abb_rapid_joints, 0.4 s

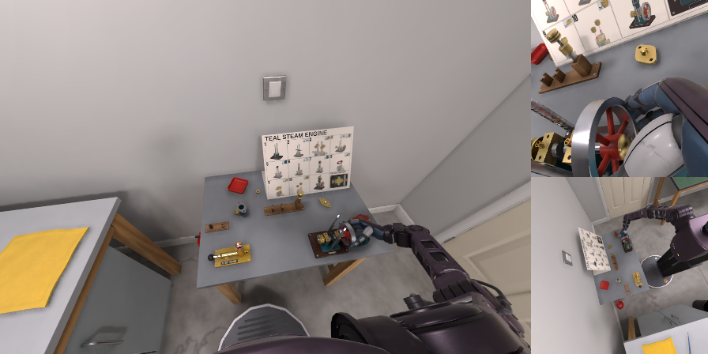R joints -1 50 -6 51 125 -70 -22, 354 -371 67, -8 91 -40, 94 -6 -32, 81, tips 12 -8 104, 17 89 104, 3 88 105, -11 84 102, -23 82 89. Torso joints 751. Base. Camera 127 -17 710, 65 -11 -75, -17 -99 0
MoveAbsJ [-1.5,50.4,-6.3,50.8,125.2,-70.4,-22.0], vmax, fine, tool0;
g_MoveTo 80.6;
Set_thumb [11.6,-8.2,103.7];
Set_index [16.9,88.9,104.1];
Set_middle [3.3,87.9,105.4];
Set_ring [-10.5,83.5,102.1];
Set_little [-23.2,82.0,88.9];
Set_torso [750.9];
Set_base [0.0,0.0,0.0];

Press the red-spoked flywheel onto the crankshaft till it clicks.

MoveAbsJ [-3.2,50.4,-5.8,53.8,125.3,-68.7,-20.7], vmax, fine, tool0;
g_MoveTo 69.2;
Set_thumb [13.2,23.8,105.7];
Set_index [16.1,66.6,108.1];
Set_middle [4.7,71.9,106.3];
Set_little [-23.7,83.6,88.1];
